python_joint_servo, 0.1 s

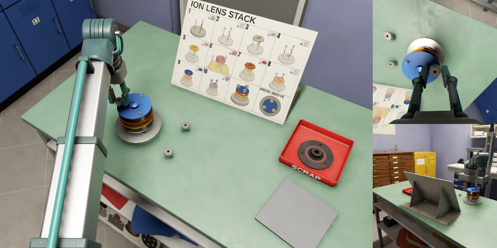R joints -33 102 165 165 0 -102 -168, 697 419 145, 0 0 -100, -36 93 0, 31. Torso joints 574. Camera 273 -124 845, 50 36 -78, 55 -83 -3
arm.servo_j([-0.576, 1.787, 0.165, 0.165, -0.003, -1.788, -2.929])
arm.gripper.move(0.031)
torso.move(0.574)

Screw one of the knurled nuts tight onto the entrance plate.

arm.servo_j([-0.576, 1.787, 0.165, 0.165, -0.003, -1.788, -2.927])
arm.gripper.move(0.023)
